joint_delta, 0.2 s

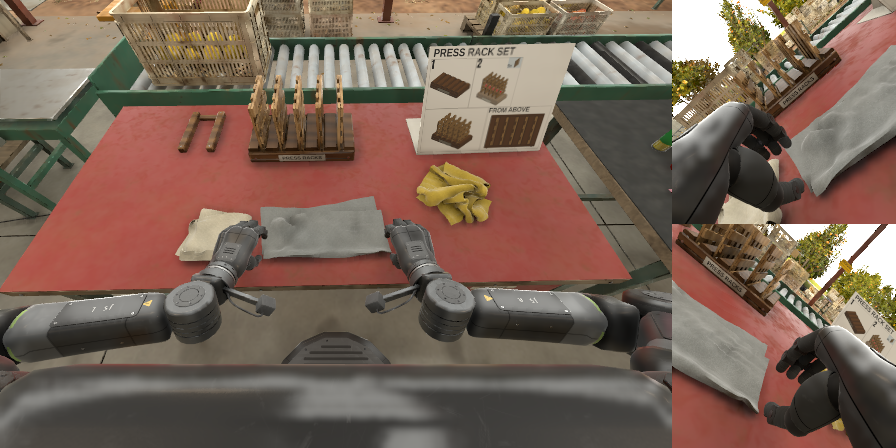R joints 32 51 -85 139 -27 -80 84, 337 -129 885, 43 4 -90, 89 12 43, 36, tips 15 21 124, 21 72 125, 4 73 125, -13 73 122, -28 74 109. L joints 29 63 -83 140 -29 -70 89, 335 178 882, 44 -5 -90, -89 14 -44, 36, tips 15 -21 125, 21 -73 125, 4 -72 125, -12 -73 121, -28 -75 109. Torso joints 339. Base. Head 0 57. Camera 66 0 1416, 53 0 -85, 0 -100 0

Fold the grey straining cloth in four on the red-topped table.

R562569530531652576455499t500499500i500500500r500500500l500500500 L558568521529643573451499t500500500i500500500m500500500r500500501 B500500500 E501500
